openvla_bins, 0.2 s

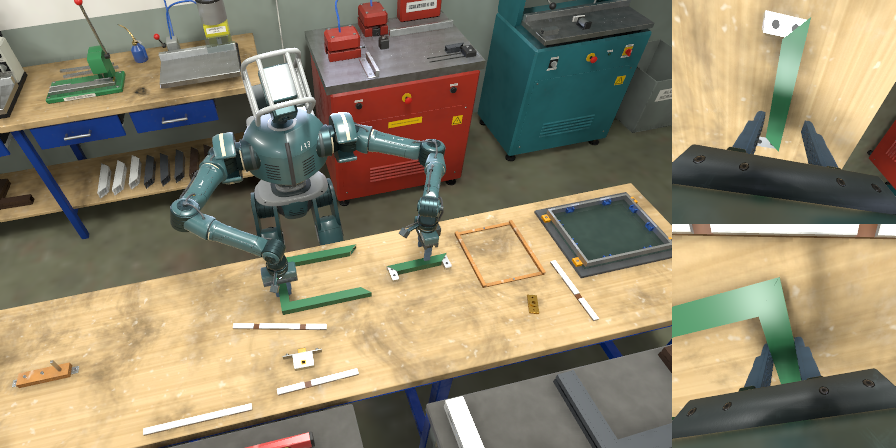R -177 227 1624, 6 69 72, -98 19 -9, 30. L 298 90 1637, 6 68 73, -20 -71 68, 52. Base. Camera 2250, -5 -68 -73

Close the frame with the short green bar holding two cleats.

128 128 128 128 128 128 1 130 127 129 128 128 128 120 128 128 128
